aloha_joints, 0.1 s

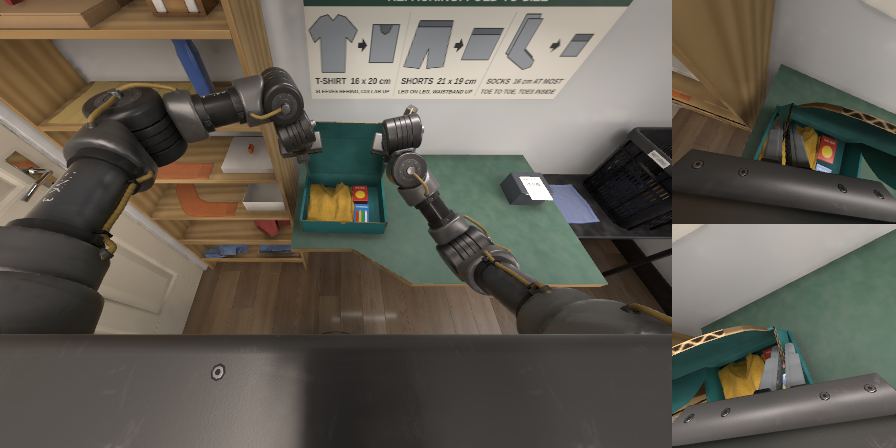R joints 41 8 -38 97 27 -100 22, 670 -161 245, 60 -10 -79, -23 -97 -5, 6. L joints 86 13 -90 83 -77 -40 165, 681 99 244, 61 5 -79, 15 -99 6, 6. Torso joints 831. Base. Head 0 57. Camera 120 0 713, 54 0 -84, 0 -100 0
[1.504, 0.224, -1.567, 1.448, -1.337, -0.689, 2.882, 0.05, 0.721, 0.144, -0.656, 1.697, 0.477, -1.743, 0.389, 0.05, 0.831, 0.000, 0.000, 0.000, 0.000, 1.002]

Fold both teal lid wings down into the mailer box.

[1.486, 0.237, -1.584, 1.525, -1.333, -0.766, 2.933, 0.07, 0.694, 0.191, -0.716, 1.760, 0.492, -1.707, 0.445, 0.07, 0.831, 0.000, 0.000, 0.000, 0.001, 1.001]
